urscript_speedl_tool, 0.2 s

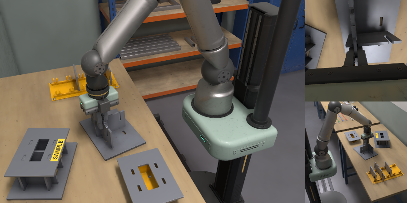R -165 627 744, 0 100 -1, 85 1 53, 6. Base. Camera 696, 0 59 81, 100 0 0

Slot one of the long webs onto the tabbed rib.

speedl(in_tool([-0.001, 0.002, 0.020, 0.00, 0.00, 0.00]), a=5)
rq_move(255)
set_base([0.000, 0.000, 0.00])
